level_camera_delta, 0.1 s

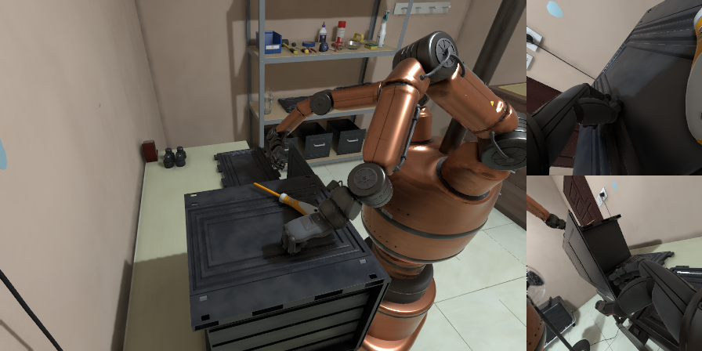R 108 660 1003, 63 20 -75, -74 -13 -66, 43, tips 13 11 104, 18 67 105, 4 68 106, -11 67 102. L 60 484 392, -21 98 -5, 94 21 25, 0, tips 29 -56 84, 17 -36 53, 5 -33 54, -8 -32 49. Camera 788, 0 59 81, 100 -1 0

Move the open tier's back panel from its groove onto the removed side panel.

R489492479484520484494t500506500i500497500m500498500r500500500 L500505499500500499500t500505504i500500500m500500500r500500500
